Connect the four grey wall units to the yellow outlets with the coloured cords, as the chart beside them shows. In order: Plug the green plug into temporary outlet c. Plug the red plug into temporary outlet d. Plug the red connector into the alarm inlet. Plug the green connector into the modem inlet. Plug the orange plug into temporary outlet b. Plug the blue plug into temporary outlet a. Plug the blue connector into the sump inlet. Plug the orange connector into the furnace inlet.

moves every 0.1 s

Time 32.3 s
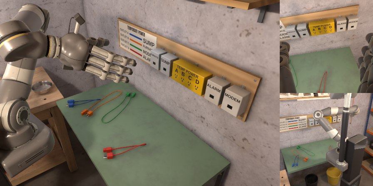C534 R480571406579536549547517413152t500408676i530590678m500590678r470590678e396557466

hold
Ri500503499r500503499
Ri500513494r500513494
Ri500520490r500520490
Ri500528482r500528482
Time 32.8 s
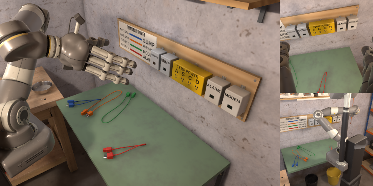C534 R480571406579536549547517413152t500408676i530605672m500590678r470605672e396557466

Ri500522485r500522485
Ri500515489r500515489
Ri500508494r500508494
hold
Rt500501500m500499500
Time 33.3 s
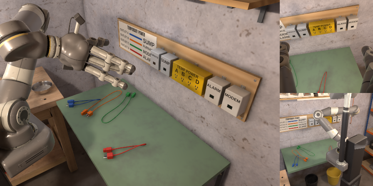C534 R480571406579536549547517413152t500407676i530624657m500590678r470624657e396557466

R496508499t500509500m500491500
R490520498t500512500m500488500
R490520498t500511500m500489500e504505504
R495510499t500509499m500490499
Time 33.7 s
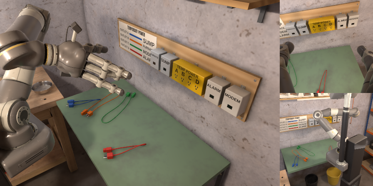C534 R477577406579536549546517413137t500418676i530623658m500578679r470623658e396559467

Rt500508499m500489499
Rt500507500m500489500
Rt500507500m500488500
Rt500507500m500488500
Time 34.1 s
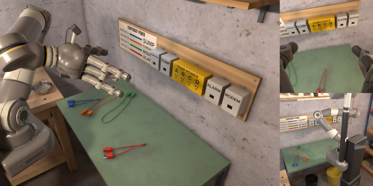C534 R477578406579536549547517413116t500426676i530623658m500566678r470623658e397559467

Rt500508500m500488500 B500500498
Rt500508500m500488500 B500500489
Rt500508500m500488500 B500500472
Rt500509500m500488500 B500500455
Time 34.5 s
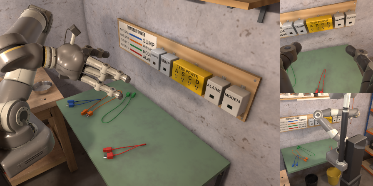C534 R477577402581536546543517411093t500434676i530623658m500551678r470623658e400559466

R501500499t500509500m500488500 B500500443
Rt500510500m500488500 B500500438
R500500499t500510500m500488500 B500500439
Rt500510500m500488500 B500500445
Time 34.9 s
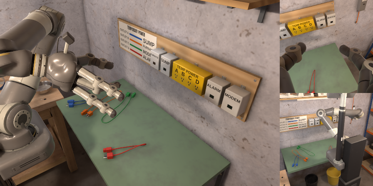C534 R479578382588536531527517405069t500445676i530623658m500537678r470623658e414559459

Rt500511500m500495500 B500500457
Rt500511500m500495500 B500500474
Rt500512500m500497500
R499500502t500512500
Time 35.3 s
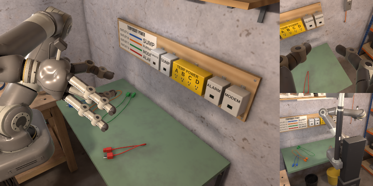C534 R479578372590536523518517403050t500456676i530623658m500530678r470623658e421558455

Rt500513499
Rt500506499i500500499m500491498r500500499
Ri500501499m500499500r500501499
Rt500504499m500495499
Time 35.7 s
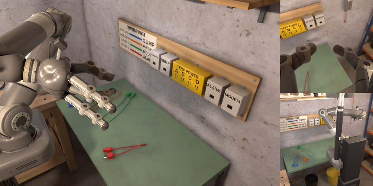C534 R479578373590536523518517403035t500466676i530621660m500524677r470621660e420559456

Rt500513497i500500499m500486495r500500499
Rt500501500i500503497m500502500r500503497
Rt500500501i500505496m500506502r500505496
Ri500505496m500511503r500505496
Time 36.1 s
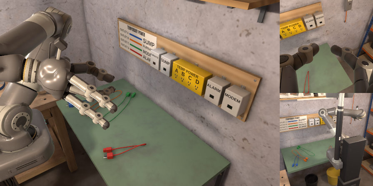C534 R479578373590536523518517403028t500471675i530620661m500522677r470620661e420559456

R500499500t500499501i500505496r500505496
R500494500e500494500
R500486500e500485500
R500478500e500479500
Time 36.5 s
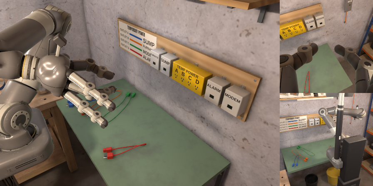C534 R479574373590536523518517403035t500470676i530623658m500528678r470623658e420556456

R500474500i500502498r500502498e499478500
R500475500e499478500
R500477500e499478500
R500479500e500479500
